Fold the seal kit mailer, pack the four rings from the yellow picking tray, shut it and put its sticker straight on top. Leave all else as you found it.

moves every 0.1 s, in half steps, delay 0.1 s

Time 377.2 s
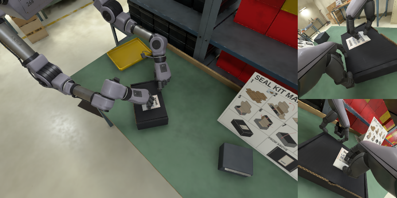C559 R480686360507600504598492516023t517531622i523570625m505568625r487567622l468567609e377641375 L498690389487599496471500596031t515484609i524422611m505456574r489460566l473463560e442626466

R492504500503500513500t500482502 Lt499500501
R492506500502500511500t500479501i501507500m500507500r499506500l499506500
R489508502502500511500t499481501
R489508502502500511500t498484500i501507500m500507500r499507500l499507500 Lt500500502
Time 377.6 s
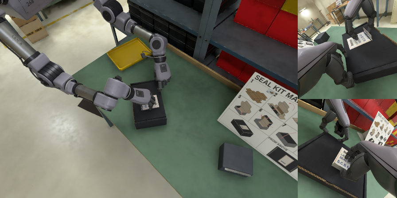C559 R479686360499600505599500515048t517514623i523578625m505575625r487573622l466573610e380640373 L498690389487599496471500596031t515485609i524422611m505456574r489460566l473463560e442626466

R494502501502502509500t498487500i501507500m500508501r499507500l499506500
R492502500502500509500t498488500i501507500m500511501r499507500l499507500 Lt500501502
R490502500502500509500t498487499i501509500m500515501r499507500l499505500
R488502497502500509500t498491499i501508500m500515501l499505500
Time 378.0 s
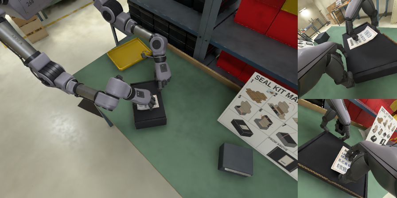C559 R478685360493599507599506515064t516503624i524585625m505580624r486581622l465581610e381638373 L499690389487599496471500596031t515484609i524421611m505456574r489460566l473463560e442626466

R492502498502500509500t500503500m500517500r500505500
R494502501502500509500t500508501i500501500m500515500l500501500
R494502501501500506500i500499500m500514501l500501500 Lt500502501
R496504501i500497500r500501500l500501500
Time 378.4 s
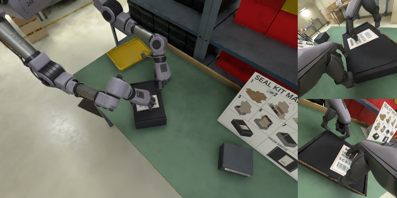C559 R476685360487599508598511514073t515503624i525591625m505591624r486587622l464585610e382637372 L499690389487599496471500596031t515485609i524422611m505456574r489460566l473463560e442626466

Rt500502500i500497500
Ri500497500m500507501l500502500
Rm500506501 Li500499500
R484508499m500505501
R459508493502502502500m500504502
